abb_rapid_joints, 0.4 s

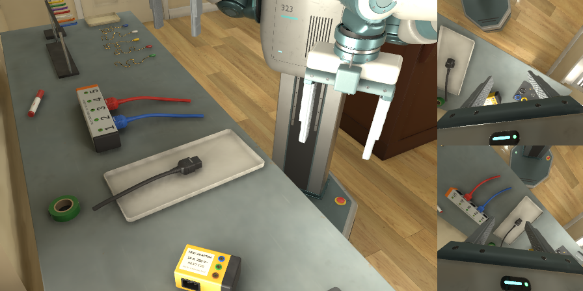R joints 138 39 -105 106 -51 97 -115, 485 -197 319, 0 0 -100, 1 100 0, 86. L joints 119 34 -100 87 -66 97 -126, 628 203 231, -1 0 -100, -2 100 0, 98. Torso joints 598. Camera 1195 265 648, -70 -35 -62, -45 89 -1
T_ROB_R: MoveAbsJ [137.9,39.0,-104.7,105.6,-50.6,96.7,-115.4], vmax, fine, tool0;
T_ROB_R: g_MoveTo 86.0;
T_ROB_L: MoveAbsJ [118.8,33.7,-100.5,87.3,-66.2,97.1,-125.8], vmax, fine, tool0;
T_ROB_L: g_MoveTo 98.0;
Set_torso [597.9];

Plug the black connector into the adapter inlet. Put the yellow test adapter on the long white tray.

T_ROB_R: MoveAbsJ [131.5,35.7,-109.6,104.6,-53.8,89.3,-105.8], vmax, fine, tool0;
T_ROB_R: g_MoveTo 61.8;
T_ROB_L: MoveAbsJ [114.9,27.3,-103.0,73.3,-62.4,97.5,-111.8], vmax, fine, tool0;
